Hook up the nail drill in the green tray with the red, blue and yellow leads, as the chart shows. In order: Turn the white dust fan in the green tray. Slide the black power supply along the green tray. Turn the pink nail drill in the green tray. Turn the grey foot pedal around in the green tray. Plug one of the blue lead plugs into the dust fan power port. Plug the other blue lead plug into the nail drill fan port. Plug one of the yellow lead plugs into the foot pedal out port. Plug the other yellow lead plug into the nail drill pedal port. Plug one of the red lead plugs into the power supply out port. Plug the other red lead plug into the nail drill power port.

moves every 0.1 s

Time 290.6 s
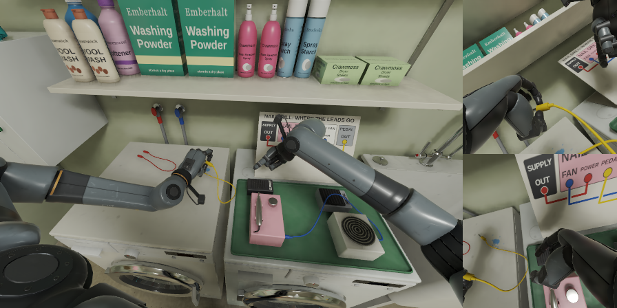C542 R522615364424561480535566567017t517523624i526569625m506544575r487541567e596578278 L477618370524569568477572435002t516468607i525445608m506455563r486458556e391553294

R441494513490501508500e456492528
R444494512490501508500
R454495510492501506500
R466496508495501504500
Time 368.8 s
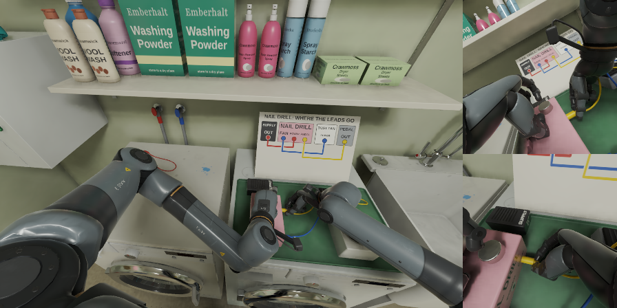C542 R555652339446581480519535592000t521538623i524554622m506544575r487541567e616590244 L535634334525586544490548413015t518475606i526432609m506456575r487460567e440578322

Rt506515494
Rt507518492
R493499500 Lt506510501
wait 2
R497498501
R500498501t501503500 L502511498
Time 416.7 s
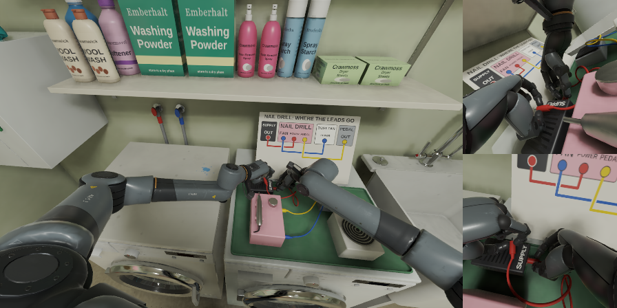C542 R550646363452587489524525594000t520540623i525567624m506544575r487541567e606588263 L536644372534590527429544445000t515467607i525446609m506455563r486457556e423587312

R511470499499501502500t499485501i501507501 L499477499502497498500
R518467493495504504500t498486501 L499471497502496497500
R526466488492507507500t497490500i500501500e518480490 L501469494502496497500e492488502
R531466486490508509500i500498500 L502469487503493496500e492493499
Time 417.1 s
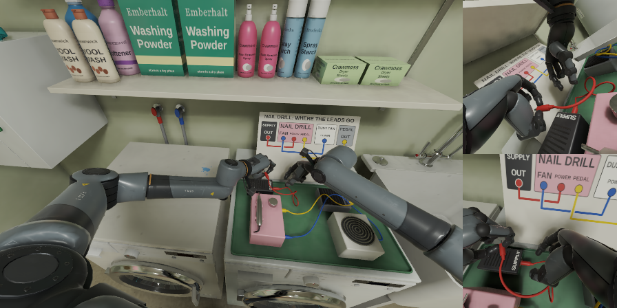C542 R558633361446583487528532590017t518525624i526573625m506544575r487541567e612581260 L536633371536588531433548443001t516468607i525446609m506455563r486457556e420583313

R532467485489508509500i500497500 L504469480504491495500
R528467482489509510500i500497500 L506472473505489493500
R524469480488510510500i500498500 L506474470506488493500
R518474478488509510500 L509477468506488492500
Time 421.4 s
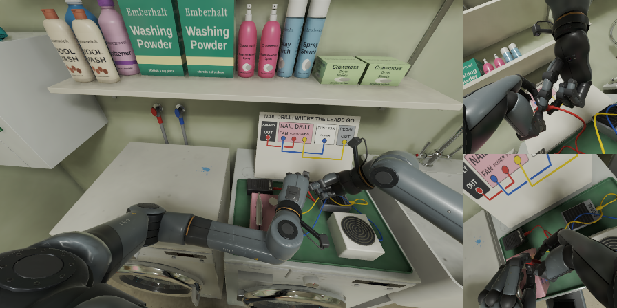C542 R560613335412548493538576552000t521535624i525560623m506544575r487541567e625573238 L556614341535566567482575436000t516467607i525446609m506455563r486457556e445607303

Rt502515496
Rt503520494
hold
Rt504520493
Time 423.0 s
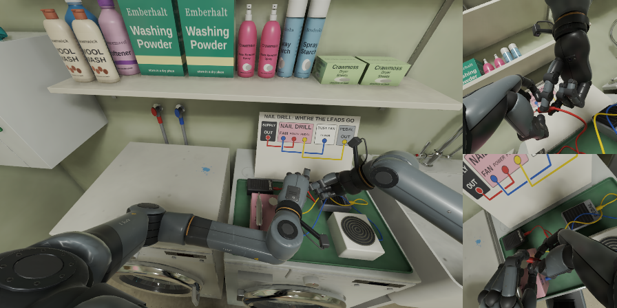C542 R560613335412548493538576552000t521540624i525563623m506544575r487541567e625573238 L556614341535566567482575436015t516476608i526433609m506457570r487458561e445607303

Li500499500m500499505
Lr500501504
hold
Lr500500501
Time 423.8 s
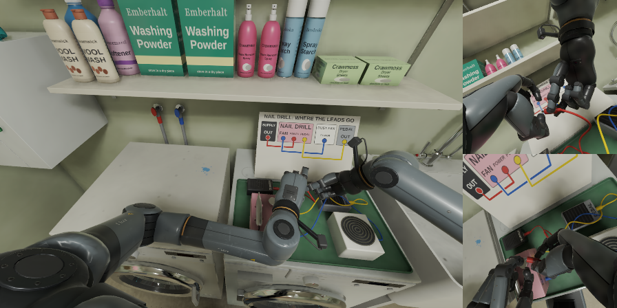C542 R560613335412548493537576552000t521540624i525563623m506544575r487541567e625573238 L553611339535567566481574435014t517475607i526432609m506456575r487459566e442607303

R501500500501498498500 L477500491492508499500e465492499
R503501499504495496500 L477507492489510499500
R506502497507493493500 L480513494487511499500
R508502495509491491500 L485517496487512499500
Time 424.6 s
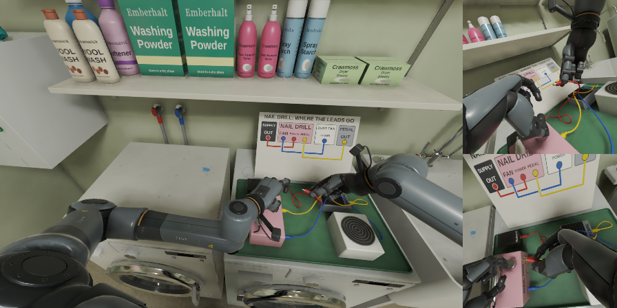C542 R566616332426566487536556575000t522540624i525563623m506544575r487541567e626571234 L542623334553580527462552423014t517475607i526432609m506456575r487459566e417598301

R501513493510489491500e502498491 L500513502493505499500
R497517491510489491500 L500505501
R495520490511489490500 L500501500499501500500
R492522490511489490500
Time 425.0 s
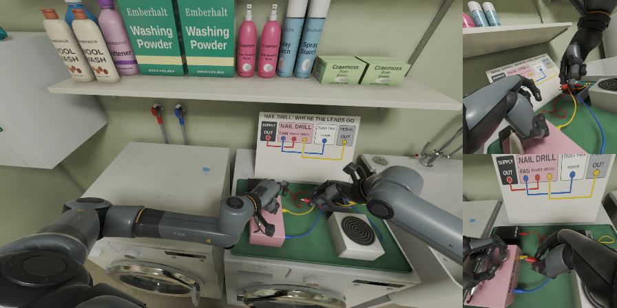C542 R565623328438578487529538588000t522540624i525563623m506544575r487541567e627571230 L542627335555581520458547422014t517475607i526432609m506456575r487459566e416597301

R492524491509490491500
R493527493508491493500
R494528496506494495500
R496528498503497497500
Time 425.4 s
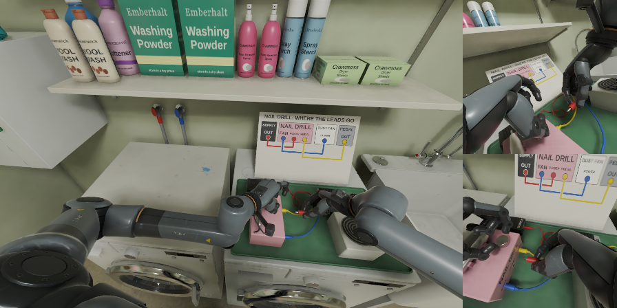C542 R563635325449585489521524595000t522540624i525563623m506544575r487541567e626576227 L542627335555581520458547422014t517475607i526432609m506456575r487459566e416597301

R496526499502498498500
R497525499502498498500
R498519499
hold
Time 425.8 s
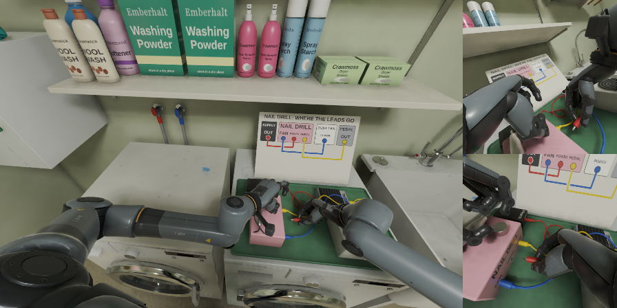C542 R562645325451587490519521596000t522540624i525563623m506544575r487541567e623582227 L542627335555581520458547422014t517475607i526432609m506456575r487459566e416597301

hold
hold
R500500500
R499501500 L500502500
R494503500498504499500 L500509500
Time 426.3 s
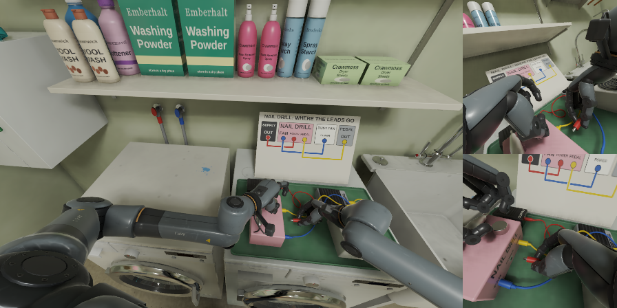C542 R561645325451587490519521596000t522540624i525563623m506544575r487541567e623583227 L542627335555581520458547422014t517475607i526432609m506456575r487459566e416597301

R489507499496508498500 L501516500500501500500
R486511499496507498500 L501516501
R486513500497505498500 L500513500
R491509500 L500511500
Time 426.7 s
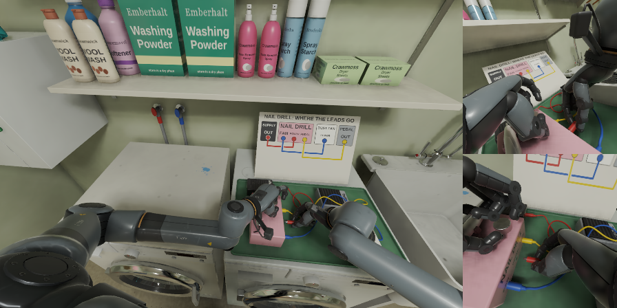C542 R556649325453588490528526592000t522540624i525563623m506544575r487541567e620589230 L543633335555581519457547423014t517475607i526432609m506456575r487459566e416600298

L500510500
hold
Lt499501501
L501508502
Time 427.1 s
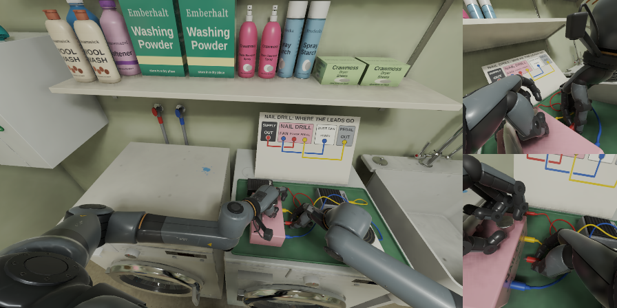C542 R556650325453588490529526592000t522540624i525563623m506544575r487541567e620590231 L543634335555582519457547423012t518473607i526432609m506456575r487459566e417600299

Lt499503502
hold
Lt499504501
hold
R501501502 Lt498504501
Lt498505501
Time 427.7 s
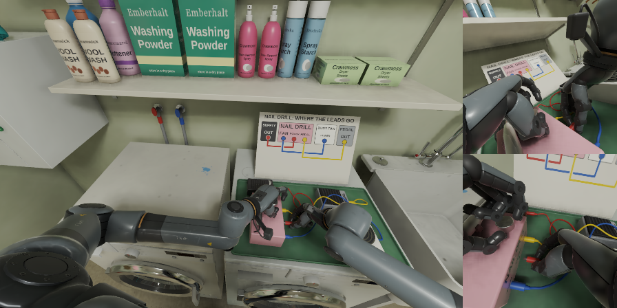C542 R556650325453588490529526592000t522540624i525563623m506544575r487541567e620590231 L542634335555582518457546422013t518473607i526432609m506456575r487459566e417600299

hold
R501500501
Lt498505501
R500500501 L501509501
R497500502499501500500 L502510501t498506501
R496501502 L502511501
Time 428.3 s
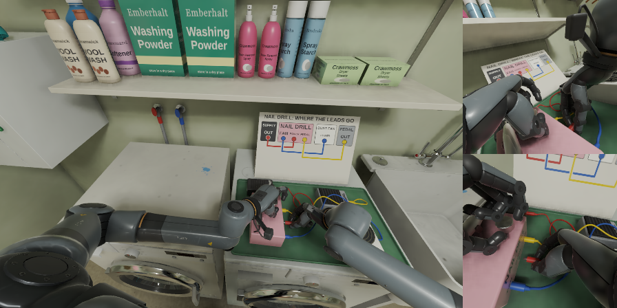C542 R555650325453588490529526592000t522540624i525563623m506544575r487541567e620590231 L543634335555582518457546422013t517474607i526432609m506456575r487459566e417600299

R496501502
R497501501
R497501501
R497501501 Lt499506501
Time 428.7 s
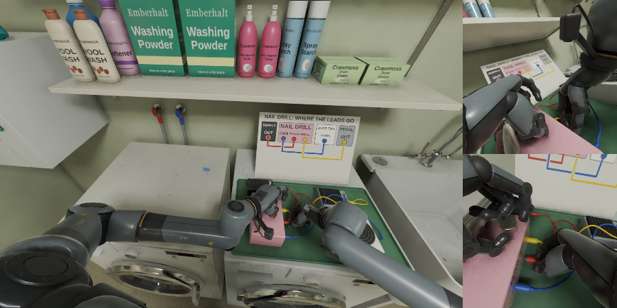C542 R554650326453588490530526592000t522540624i525563623m506544575r487541567e619591232 L543634335554582518457546422013t517474607i526432609m506456575r487459566e417600299

R498501502
R499501502 Lt499507502
hold
R499501501
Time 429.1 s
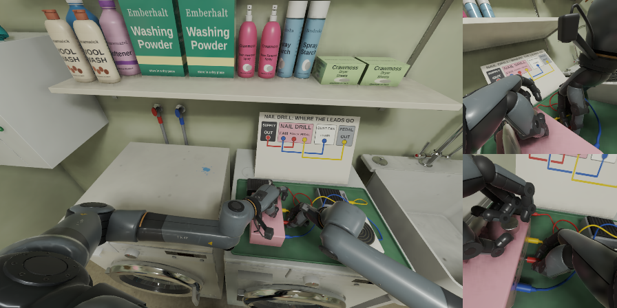C542 R553650326453588490530526592000t521540624i525563623m506544575r487541567e619591232 L543634335554582518456546422013t517474607i526432609m506456575r487459566e417600300

Lt500507502
Lt500507501
R498501502 Lt500507500
R497501502
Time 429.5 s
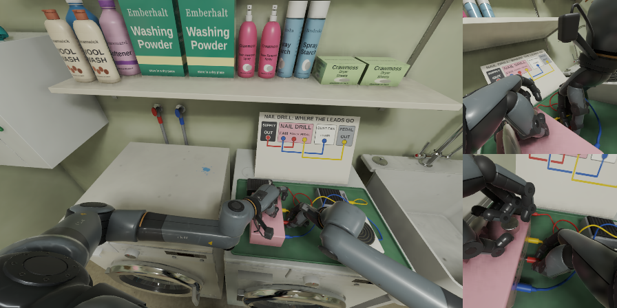C542 R553650326453588490530526592000t521540624i525563623m506544575r487541567e618591232 L543634335554582518456546422014t517474607i526432609m506456575r487459566e417600300

R496501501
R495501501 Lt500507501
R494501501e500499504 Lt500508501
R493501501e500499504 Lt500509501
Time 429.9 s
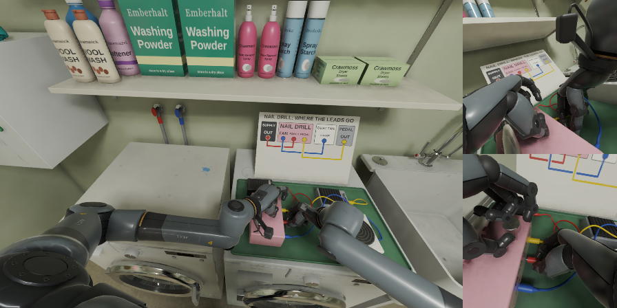C542 R552650326453588490530526592000t520541624i525563623m506544575r487541567e618591233 L543634335554582518456546423014t517475606i526432609m506456575r487459566e417600300

R493500501e498502502
R492500500500501500500e497504501 Lt500509501
R492500500500500501500
R492501502500496502500 Lt500509501
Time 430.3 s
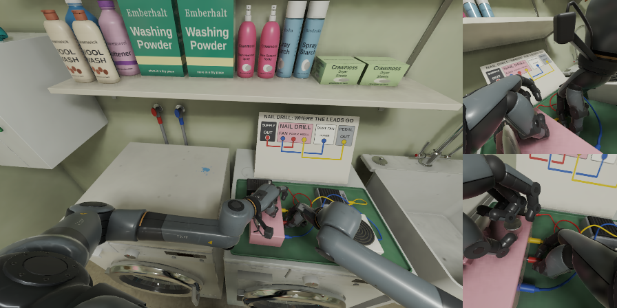C542 R551650326454588491531526591000t519542623i525564623m506544575r487541567e618592233 L543634335554582518456546423015t517476606i526432609m506456575r487459566e416600300

hold
R492501500499502500500
R491500499
R492500501500497501500
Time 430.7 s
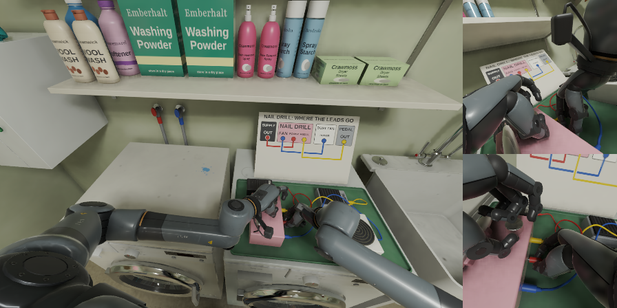C542 R550650326454588490532527591000t519542623i525564623m506544575r487541567e617592234 L543634335554582518456546423015t517476606i526432609m506456575r487459566e417600300

R495501503501495502500
R495500501500499501500
R494500500
hold
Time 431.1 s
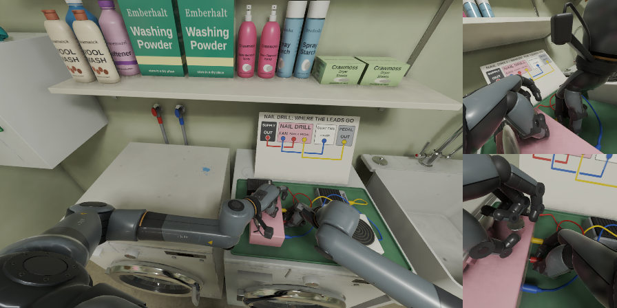C542 R550650326454588490530527592000t519542623i525564623m506544575r487541567e617592234 L543634335554582518456546423015t517476606i526432609m506456575r487459566e417600300

R494500501500500501500
hold
hold
hold
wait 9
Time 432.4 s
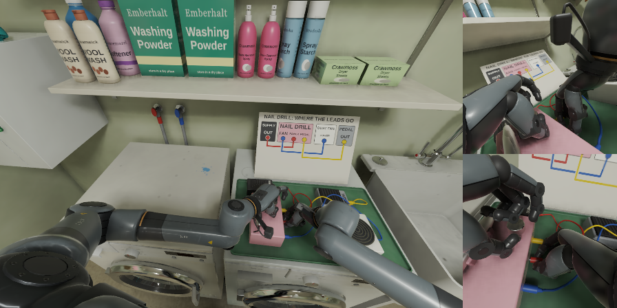C542 R550650326453588490530527591000t519542623i525564623m506544575r487541567e617592234 L543634335554582518456546423015t517476606i526432609m506456575r487459566e417600300

hold
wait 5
R495500500t506500499
Rt508500498
R494500500t511500497
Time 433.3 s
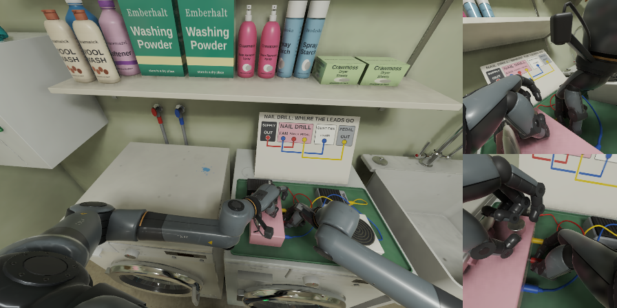C542 R550650326453588490530527591000t523537623i525562623m506544575r487541567e617592234 L543634335554582518456546423015t518476606i526432609m506456575r487459566e417600299

R495500499t509505496
R495500499t504510496
R494500499t499512497
Rt495512497
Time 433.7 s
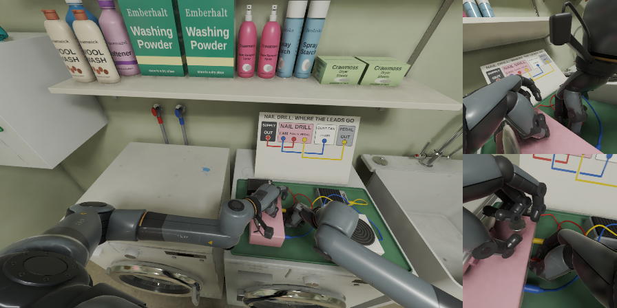C542 R549650326453588490530527592000t525539622i525562623m506544575r487541567e617593234 L543634335554582518456546422015t518476606i526432609m506456575r487459566e417600299

R494500499t491512497
R494501500t491511496
Ri499487495
Rt500509496
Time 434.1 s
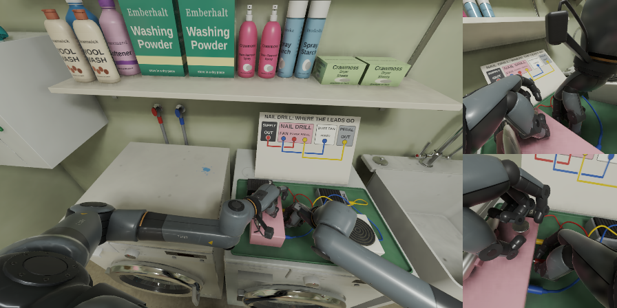C542 R548650326453588490530526592000t515541622i525563623m506544575r487541567e617593234 L543634335554582518456546422015t518476606i526432609m506456575r487459566e417600299

Rt508508497
Rt514507498 L501512499502499499500
hold
Lt499508501
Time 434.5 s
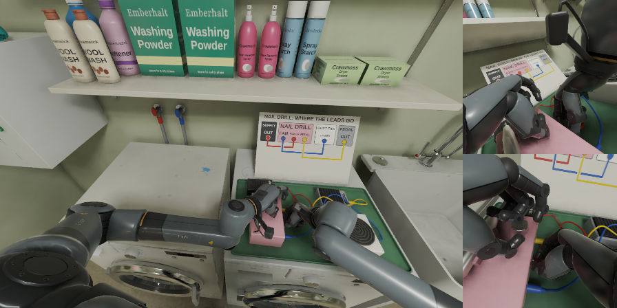C542 R548650326453588490530526592000t522540623i525562623m506544575r487541567e617593234 L543634335554582518456546423015t517476606i526432609m506456575r487459566e417600300

Rt500510497
Rt499510497
Rt499510497
R498501499
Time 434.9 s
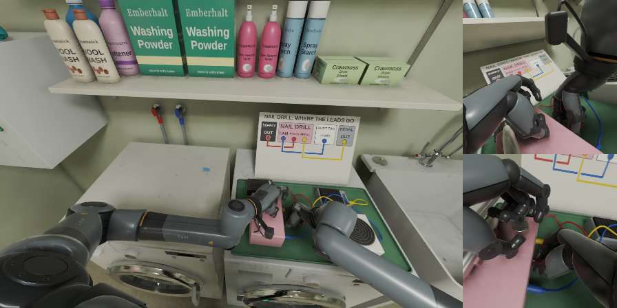C542 R548650326453588490530526592000t520540623i525562623m506544575r487541567e617593234 L543634335554582518456546423015t517476606i526432609m506456575r487459566e417600300

Rt503509496
Rt505509497
hold
hold
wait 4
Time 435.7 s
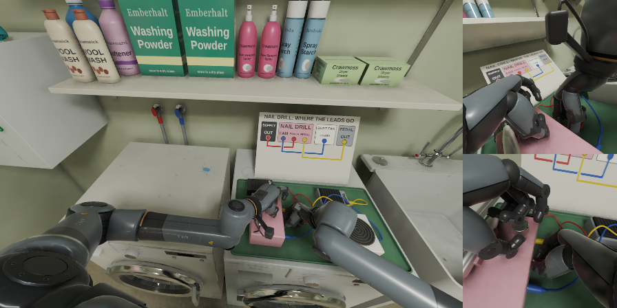C542 R548650326453588490530526592000t521540623i525563623m506544575r487541567e617593234 L543634335554582518456546423015t517476606i526432609m506456575r487459566e417600300

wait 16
Rt502509497
R499501501t501506498i499492497
R500502501t502506498
R501502501
R501502501t503506498
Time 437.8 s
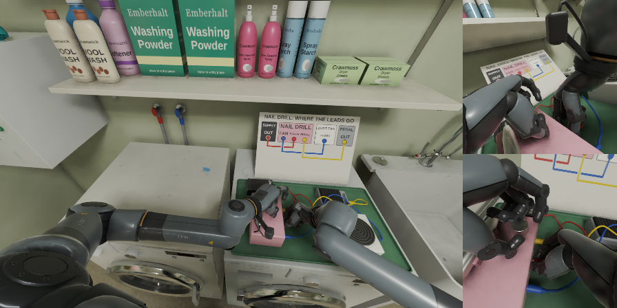C542 R548650326453588490530527592000t521539623i525562623m506544575r487541567e617593234 L543634335554582518456546423015t517476606i526432609m506456575r487459566e417600300

R502502501
R503502501t502504499i500496499
hold
Lt499509501
Rt500505499
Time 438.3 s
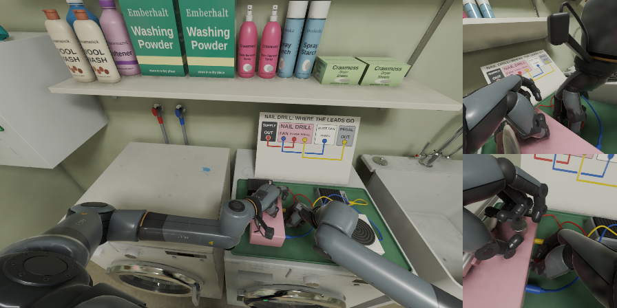C542 R549650326453588490530527592000t522538624i525563623m506544575r487541567e617593234 L543634335554582518456546423015t518476606i526432609m506456575r487459566e418600300

Rt499505499
Rt499504499
hold
Lt498509501
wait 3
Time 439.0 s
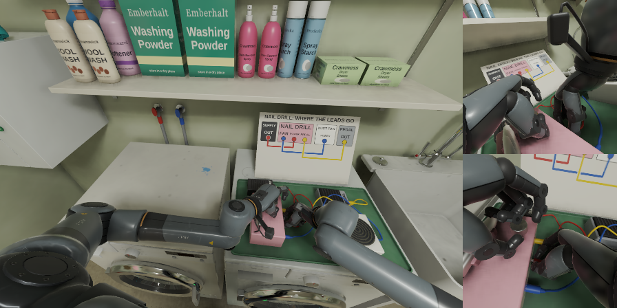C542 R549650326453588490530527592000t521538624i525563623m506544575r487541567e617593234 L543634335554582518456546423015t517476606i526432609m506456575r487459566e418600300

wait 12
Lt499509501
hold
hold
hold
hold
hold
hold
hold
hold
hold
hold
hold
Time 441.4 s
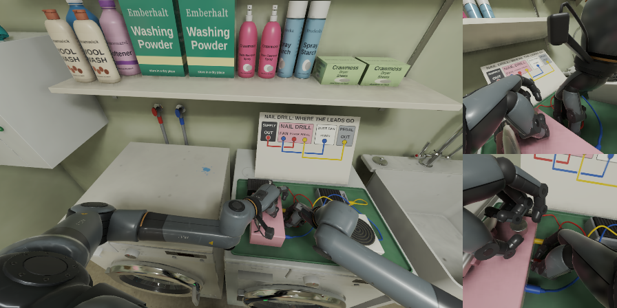C542 R549650326453588490530527592000t521538624i525563623m506544575r487541567e617593234 L543634335554582518456546423015t517476606i526432609m506456575r487459566e418600300

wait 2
R502502501t501504499i500497499
R503502501
R504502500
R504502500t500504499
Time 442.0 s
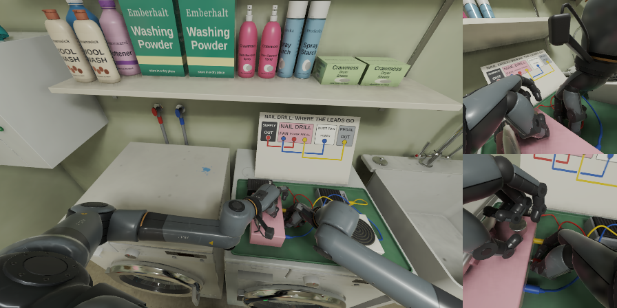C542 R550650326453588490530527592000t522538624i525563623m506544575r487541567e618592234 L543634335554582518456546423015t517476606i526432609m506456575r487459566e418600300

R503502501t499504498
Rt498503499
hold
hold
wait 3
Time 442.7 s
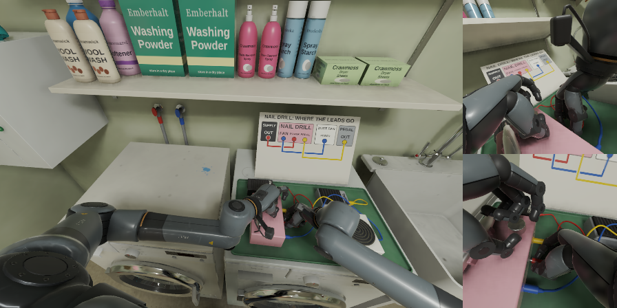C542 R550651326453588490530527592000t521538624i525563623m506544575r487541567e618592234 L543634335554582518456546423015t517476606i526432609m506456575r487459566e418600300

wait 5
R503502501
R505502501
R506502501
R506501501
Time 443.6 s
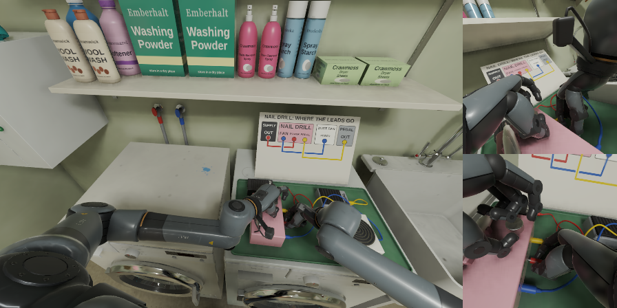C542 R551651326453588490530527592000t520538624i525563623m506544575r487541567e618592233 L543634335554582518456546423015t517476606i526432609m506456575r487459566e418600300

R506501501
R506501501
hold
hold
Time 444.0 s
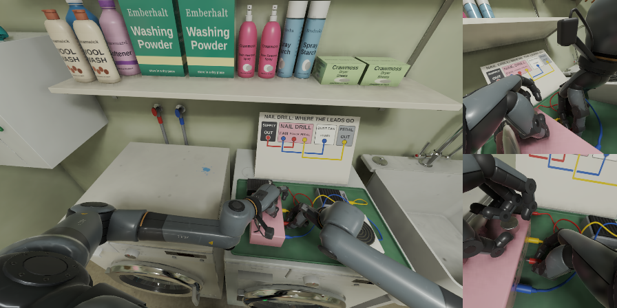C542 R553651326453588490530527592000t520538624i525563623m506544575r487541567e619591233 L543634335554582518456546423015t517476606i526432609m506456575r487459566e417600300

hold
hold
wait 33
Rt503503499
R501500500t504503499
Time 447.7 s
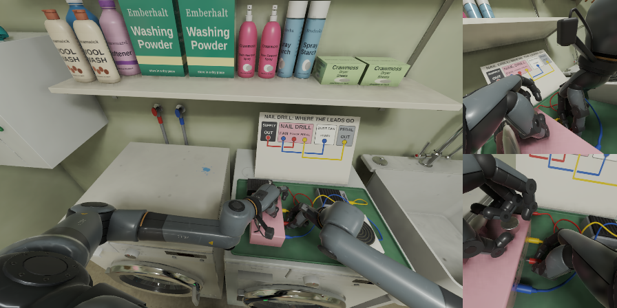C542 R553651326453588490530527592000t520538624i525563623m506544575r487541567e619591233 L543634335554582518456546423015t517476606i526432609m506456575r487459566e417600300

R501499500t505503499
hold
R500499501t501503499
Rt497503499
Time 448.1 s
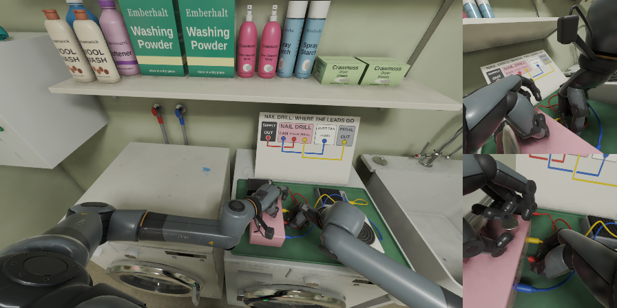C542 R553650326453588490530527592000t524537624i525563623m506544575r487541567e619591233 L543634335554582518456546423015t517476606i526432609m506456575r487459566e417600300

hold
hold
hold
hold
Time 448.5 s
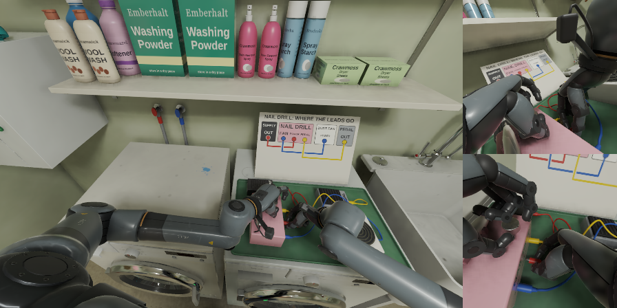C542 R553650326453588490530527592000t520537624i525562623m506544575r487541567e619591233 L543634335554582518456546423015t517476606i526432609m506456575r487459566e417600300

hold
hold
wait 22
Rt502505499i500495500
Rt503509498i499490497
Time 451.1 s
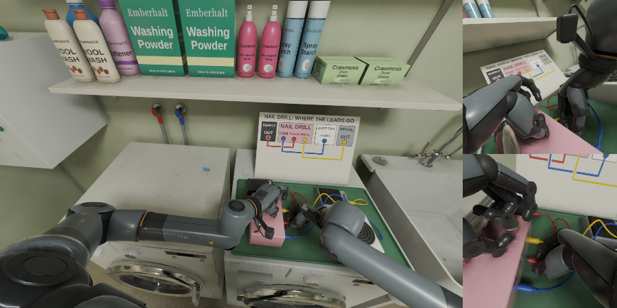C542 R553650326453588490530527592000t521538624i525562623m506544575r487541567e619591233 L543634335554582518456546423015t517476606i526432609m506456575r487459566e417600300

Rt504513496
Rt504516495i499491496
Rt503519493
hold
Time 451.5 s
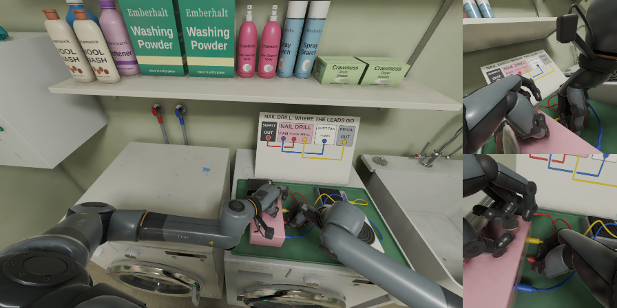C542 R553650326453588490530527592000t523540624i525563623m506544575r487541567e619591233 L543634335554582518456546423015t517476606i526432609m506456575r487459566e417600300

Rt501517493
hold
hold
hold
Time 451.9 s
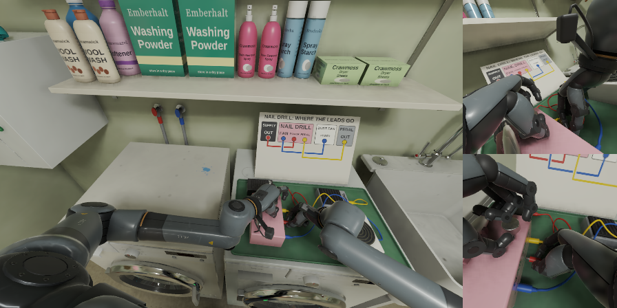C542 R553650326453588490530527592000t521542623i525564623m506544575r487541567e619591233 L543634335554582518456546423015t517476606i526432609m506456575r487459566e417600300

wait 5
Lt500509501
hold
R501501500
R501501499
R501501499
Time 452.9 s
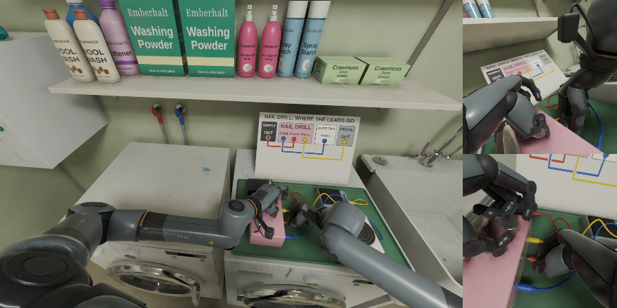C542 R553650325453588490530527592000t521542623i525565623m506544575r487541567e619591232 L543634335554582518456546423015t518476606i526432609m506456575r487459566e417600300

R500501500 Lt499509501
R499501501
R498501501
R498501502
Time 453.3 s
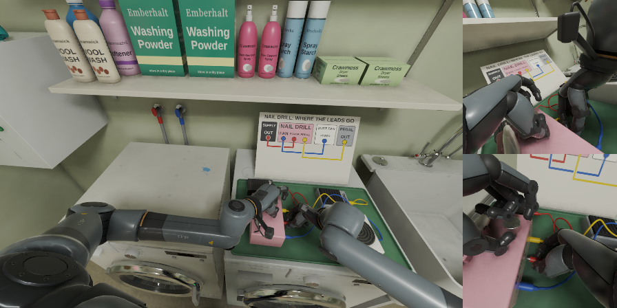C542 R552650325453588490530527592000t521542623i525565623m506544575r487541567e619591232 L543634335554582518456546423015t518476606i526432609m506456575r487459566e417600300

R498501502
R498500502
hold
Lt499508501
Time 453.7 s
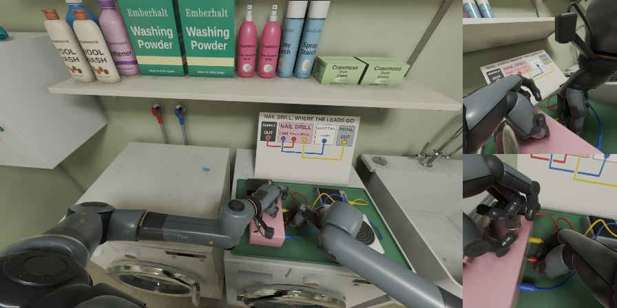C542 R551650325453588490530527592000t520542623i525565623m506544575r487541567e618592233 L543634335554582518456546423015t517476606i526432609m506456575r487459566e417600300

R499501501
hold
hold
hold
hold
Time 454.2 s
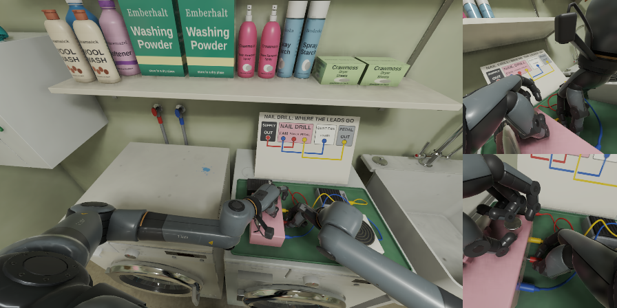C542 R551650325453588490530527592000t520542623i525565623m506544575r487541567e618592233 L543634335554582518456546423015t517476606i526432609m506456575r487459566e417600300

hold
hold
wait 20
R499500500
hold
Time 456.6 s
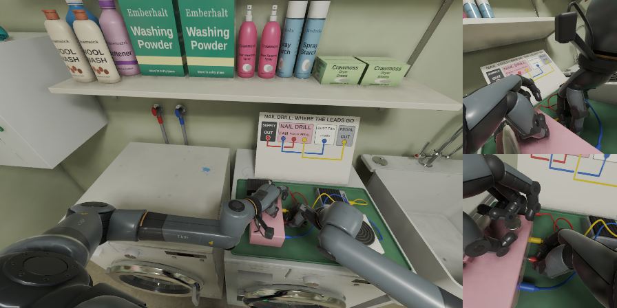C542 R551650325453588490530527592000t520543623i525565623m506544575r487541567e618592233 L543634335554582518456546423015t517476606i526432609m506456575r487459566e417600300

R498501500
R498502500
R498502501
hold
